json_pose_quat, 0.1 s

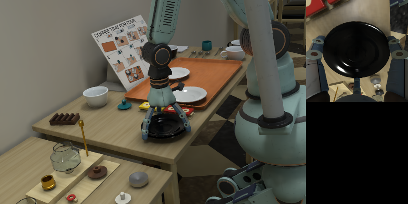R 233 197 785, 0 0 -100, -64 77 0, 142, tips 0 -85 145, 71 41 146, -72 41 145. Base. Camera -252 1000 1305, 49 -77 -41, -86 -50 -11
{"arm": {"position": [0.233, 0.197, 0.785], "rotation": [0.002, -0.342, 0.940, -0.001], "gripper": 0.142, "thumb": [0.000, -0.085, 0.145], "index": [0.071, 0.041, 0.146], "middle": [-0.072, 0.041, 0.145]}, "base": [0.000, 0.000, 0.000]}

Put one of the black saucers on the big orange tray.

{"arm": {"position": [0.233, 0.197, 0.786], "gripper": 0.134, "thumb": [0.000, -0.071, 0.149], "index": [0.053, 0.031, 0.152], "middle": [-0.053, 0.031, 0.151]}}
